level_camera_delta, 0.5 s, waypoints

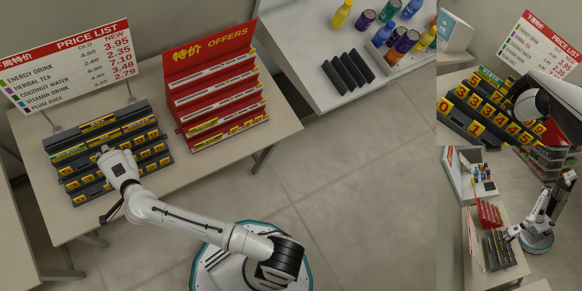R -264 1196 365, -21 92 32, -50 -38 77, 12, tips 24 70 172, 30 104 178, 6 100 178, -13 47 95, -28 47 89. Base. Camera 1353, 9 93 36, 100 -9 0

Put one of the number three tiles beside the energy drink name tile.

R381535441500501501500t500499500m500500500r499500500l501500500 B500500500
